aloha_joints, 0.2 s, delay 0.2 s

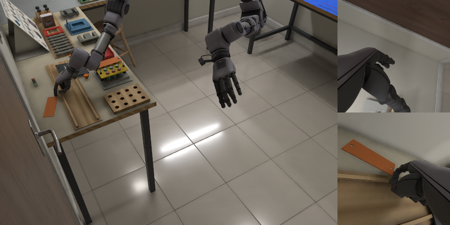R joints -4 12 66 -26 -56 89, 363 -461 812, -1 5 -100, 29 -96 -5, 0, tips 33 78 95, 26 110 122, 5 40 64, -11 38 59, -27 36 54. L joints -10 20 122 159 57 -169, 480 332 1080, 34 53 -78, -92 2 -39, 96, tips 15 12 123, 26 -105 124, 5 -106 125, -16 -106 122, -40 -102 103. Torso joints 659. Base. Camera 1303 415 1778, -68 -25 -69, -33 94 -2
[-0.174, 0.346, 2.131, 2.770, 0.987, -2.955, 1.00, 0.015, 0.012, 0.123, 0.026, -0.105, 0.124, 0.005, -0.106, 0.125, -0.016, -0.106, 0.122, -0.040, -0.102, 0.103, -0.066, 0.207, 1.155, -0.449, -0.971, 1.546, 0.00, 0.033, 0.078, 0.095, 0.026, 0.110, 0.122, 0.005, 0.040, 0.064, -0.011, 0.038, 0.059, -0.027, 0.036, 0.054, 0.659, 0.000, 0.000, 0.000]

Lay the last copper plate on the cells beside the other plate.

[-0.172, 0.346, 2.131, 2.770, 0.987, -2.956, 1.00, 0.015, 0.012, 0.123, 0.026, -0.105, 0.124, 0.005, -0.106, 0.125, -0.016, -0.106, 0.122, -0.040, -0.102, 0.103, -0.071, 0.216, 1.204, -0.431, -1.010, 1.523, 0.00, 0.033, 0.078, 0.095, 0.026, 0.110, 0.121, 0.005, 0.040, 0.064, -0.011, 0.038, 0.059, -0.027, 0.036, 0.054, 0.659, 0.000, 0.000, 0.000]
